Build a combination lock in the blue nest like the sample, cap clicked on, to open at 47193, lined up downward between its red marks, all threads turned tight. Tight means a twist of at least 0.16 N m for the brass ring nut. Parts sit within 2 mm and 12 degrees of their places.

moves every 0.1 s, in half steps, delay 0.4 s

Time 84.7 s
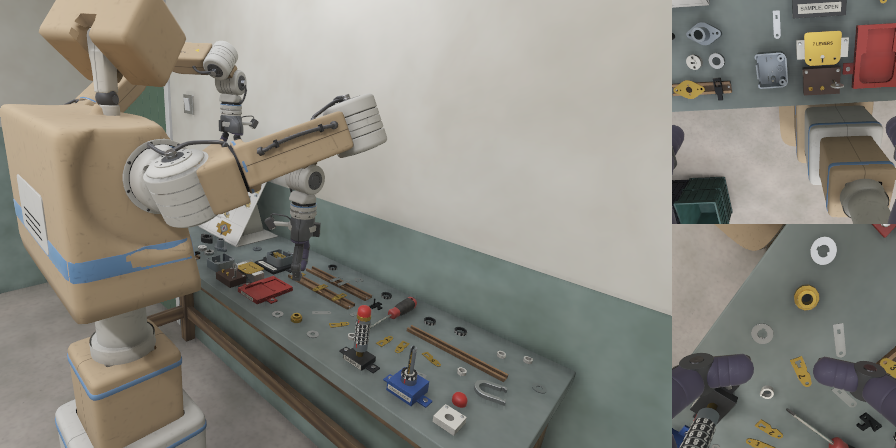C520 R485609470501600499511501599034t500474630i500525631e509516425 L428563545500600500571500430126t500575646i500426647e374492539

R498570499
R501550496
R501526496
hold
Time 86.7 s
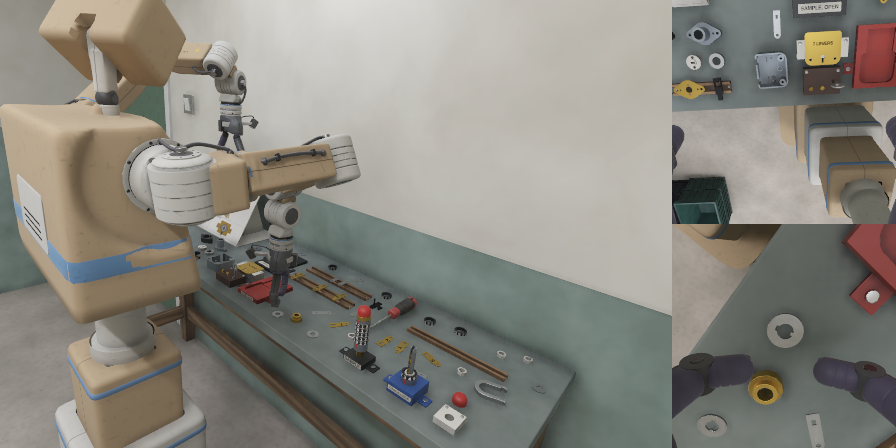C520 R474635480500600500513500599034t500474630i500525631e501537443 L428563545500600500571500430126t500575646i500426647e374492539

R499506498
R499500498
Rt500501500
hold
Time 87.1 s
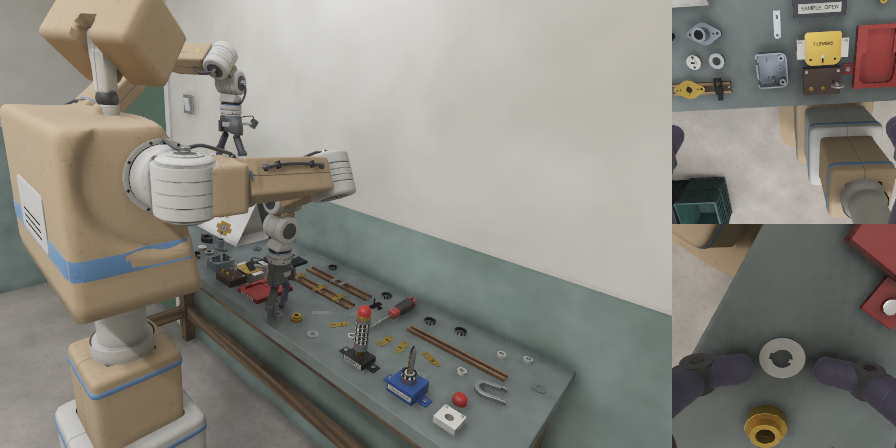C520 R474644480500600500522500598034t500474630i500525631e500544444 L428563545500600500571500430126t500575646i500426647e374492539

Rt500505500i500495500
hold
hold
Rt500502500i500497500
Rt500502501
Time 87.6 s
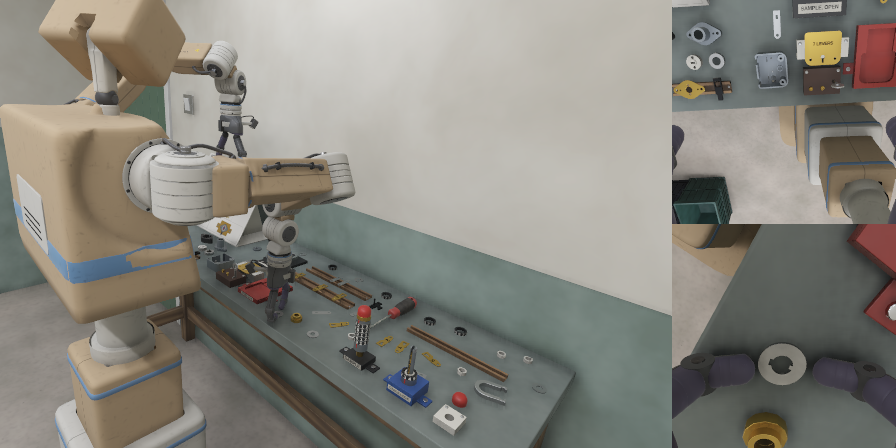C520 R474645480500600500521500598032t500475630i500524630e500545444 L428563545500600500571500430126t500575646i500426647e374492539

Rt500498500i500499500
Rt500500499i500496498
Rt500501499i500495498
Rt500503499i500495498
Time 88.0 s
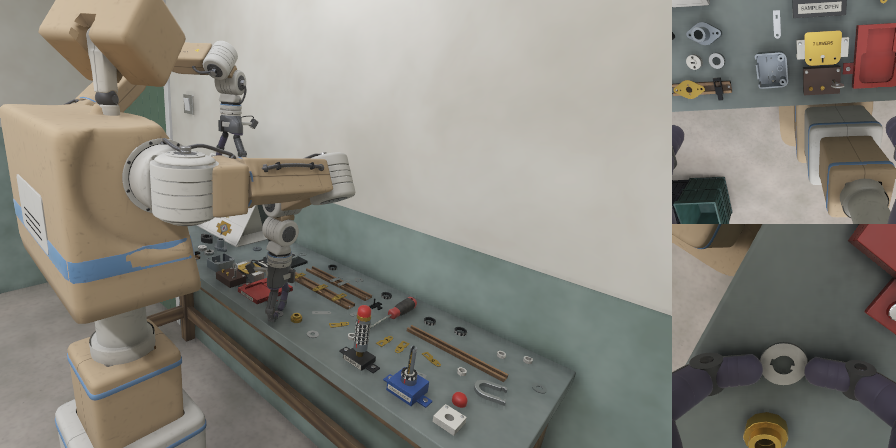C520 R474645480500600500521500598023t500480630i500520630e500545444 L428563545500600500571500430126t500575646i500426647e374492539

Ri500495499
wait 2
R499474498e501480502
R499448498e504462499
R499420496e508442492
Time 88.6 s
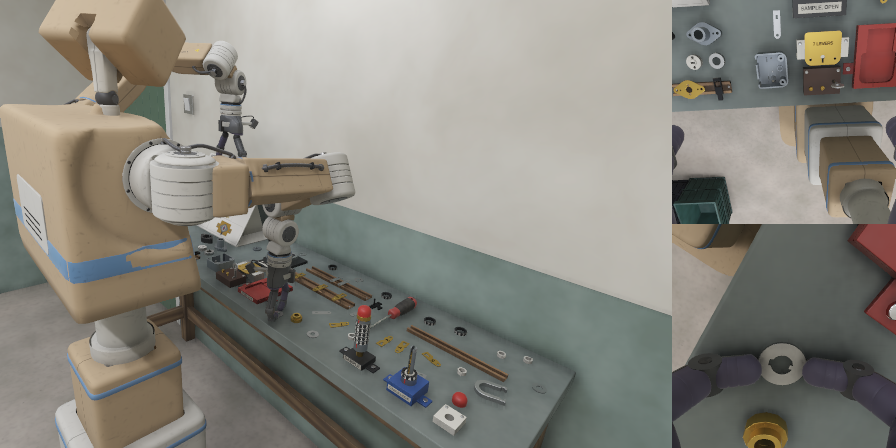C520 R474645480500600500521500598023t500479629i500518630e500545444 L428563545500600500571500430126t500575646i500426647e374492539

R499402498
R499394498
R499392496
R506392490498502501500
